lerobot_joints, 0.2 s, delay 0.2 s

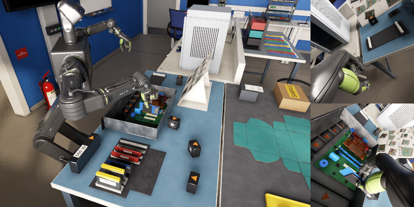R joints 114 86 -110 117 109 -58 -37, 395 -312 140, 8 -4 -100, 48 87 0, 5, tips 15 36 125, 23 57 125, 7 56 125, -10 42 56, -22 42 51. L joints 118 104 -96 125 92 -74 8, 348 400 194, 0 0 -100, -96 26 0, 15, tips 15 -26 124, 15 -68 125, 6 -43 74, -10 -40 66, -21 -39 59. Torso joints 414. Base. Camera 225 -1188 745, 19 81 -56, 98 -21 3
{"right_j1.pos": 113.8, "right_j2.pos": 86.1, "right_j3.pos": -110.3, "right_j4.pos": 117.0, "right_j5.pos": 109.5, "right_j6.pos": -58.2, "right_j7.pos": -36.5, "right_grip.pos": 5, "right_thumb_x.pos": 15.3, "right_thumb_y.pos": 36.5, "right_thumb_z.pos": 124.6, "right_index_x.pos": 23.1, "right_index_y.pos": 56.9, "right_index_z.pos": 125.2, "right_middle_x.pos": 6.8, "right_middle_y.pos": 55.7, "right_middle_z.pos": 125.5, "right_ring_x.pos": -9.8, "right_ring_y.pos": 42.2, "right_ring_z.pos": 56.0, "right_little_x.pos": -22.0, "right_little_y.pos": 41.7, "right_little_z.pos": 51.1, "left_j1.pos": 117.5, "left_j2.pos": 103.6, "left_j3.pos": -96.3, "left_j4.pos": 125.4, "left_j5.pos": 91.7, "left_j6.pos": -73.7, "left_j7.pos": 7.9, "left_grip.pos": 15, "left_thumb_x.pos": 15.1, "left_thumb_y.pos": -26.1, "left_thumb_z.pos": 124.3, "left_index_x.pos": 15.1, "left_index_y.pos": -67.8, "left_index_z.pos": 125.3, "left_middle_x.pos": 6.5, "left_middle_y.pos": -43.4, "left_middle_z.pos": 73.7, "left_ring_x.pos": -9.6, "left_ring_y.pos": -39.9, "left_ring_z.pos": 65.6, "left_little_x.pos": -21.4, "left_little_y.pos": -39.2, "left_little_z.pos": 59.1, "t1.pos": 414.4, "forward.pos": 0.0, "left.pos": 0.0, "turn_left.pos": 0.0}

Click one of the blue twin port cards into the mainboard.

{"right_j1.pos": 109.7, "right_j2.pos": 80.0, "right_j3.pos": -111.3, "right_j4.pos": 117.1, "right_j5.pos": 105.3, "right_j6.pos": -50.5, "right_j7.pos": -31.6, "right_grip.pos": 0, "right_thumb_x.pos": 16.9, "right_thumb_y.pos": 55.6, "right_thumb_z.pos": 117.7, "right_index_x.pos": 21.8, "right_index_y.pos": 49.2, "right_index_z.pos": 122.4, "right_middle_x.pos": 5.7, "right_middle_y.pos": 45.2, "right_middle_z.pos": 120.0, "right_ring_x.pos": -9.9, "right_ring_y.pos": 42.4, "right_ring_z.pos": 55.7, "right_little_x.pos": -21.4, "right_little_y.pos": 40.9, "right_little_z.pos": 51.8, "left_j1.pos": 117.6, "left_j2.pos": 103.6, "left_j3.pos": -96.3, "left_j4.pos": 125.4, "left_j5.pos": 91.7, "left_j6.pos": -73.7, "left_j7.pos": 7.9, "left_grip.pos": 15, "left_thumb_x.pos": 15.2, "left_thumb_y.pos": -25.4, "left_thumb_z.pos": 124.7, "left_index_x.pos": 15.4, "left_index_y.pos": -67.3, "left_index_z.pos": 125.0, "left_middle_x.pos": 6.3, "left_middle_y.pos": -43.0, "left_middle_z.pos": 73.1, "left_ring_x.pos": -9.6, "left_ring_y.pos": -40.0, "left_ring_z.pos": 65.8, "left_little_x.pos": -20.9, "left_little_y.pos": -39.0, "left_little_z.pos": 58.3, "t1.pos": 414.4, "forward.pos": 0.0, "left.pos": 0.0, "turn_left.pos": 0.0}
